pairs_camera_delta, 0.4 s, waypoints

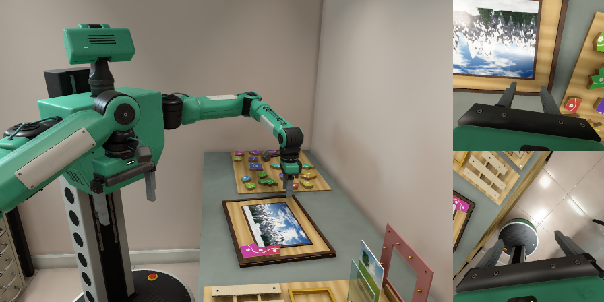R -209 118 688, 1 94 34, -60 28 -75, 110. L 231 148 1215, 1 94 34, -3 -34 94, 51. Base. Camera 638, -1 -94 -35

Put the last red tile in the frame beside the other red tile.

R: position x=+0 y=+0 z=+0 | L: position x=+42 y=-33 z=+127 rotation rx=+0.3 ry=+3.0 rz=+1.0 | base forward=+0 left=+0 turn_left=+0.0
